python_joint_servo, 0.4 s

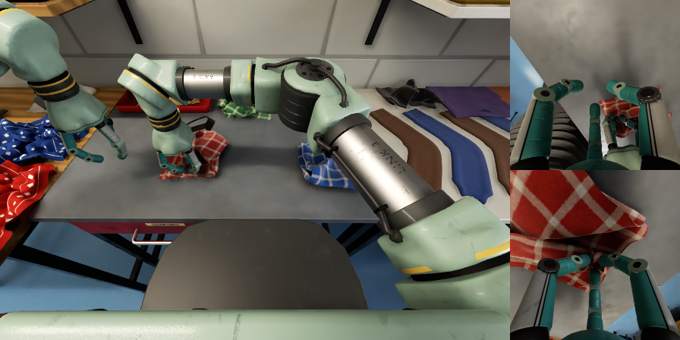R joints 97 -16 -92 70 -117 107 55, 433 190 795, 0 0 -100, -100 5 0, 16, tips 0 -17 144, 13 7 143, -14 8 144. L joints 119 64 -108 112 -113 115 19, 421 351 870, -1 0 -100, 98 18 -1, 41, tips 0 28 146, 25 -15 147, -24 -14 147. Torso joints 174. Base. Head 0 52. Camera 99 2 1204, 62 0 -78, 0 -100 0
right.servo_j([1.685, -0.280, -1.610, 1.229, -2.046, 1.868, 0.955])
right.gripper.move(0.016)
right.move_thumb(0.000, -0.017, 0.144)
right.move_index(0.013, 0.007, 0.143)
right.move_middle(-0.014, 0.008, 0.144)
left.servo_j([2.083, 1.110, -1.879, 1.953, -1.966, 2.001, 0.339])
left.gripper.move(0.041)
left.move_thumb(0.000, 0.028, 0.146)
left.move_index(0.025, -0.015, 0.147)
left.move_middle(-0.024, -0.014, 0.147)
torso.move(0.174)
base.move(0.000, 0.000, 0.000)
head.move(-0.001, 0.899)

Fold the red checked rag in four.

right.servo_j([1.678, -0.282, -1.615, 1.224, -2.046, 1.865, 0.953])
right.gripper.move(0.028)
right.move_thumb(0.000, -0.020, 0.146)
right.move_index(0.016, 0.009, 0.145)
right.move_middle(-0.016, 0.009, 0.145)
left.servo_j([2.082, 1.109, -1.880, 1.950, -1.966, 2.001, 0.337])
left.move_index(0.024, -0.015, 0.147)
left.move_middle(-0.025, -0.014, 0.147)
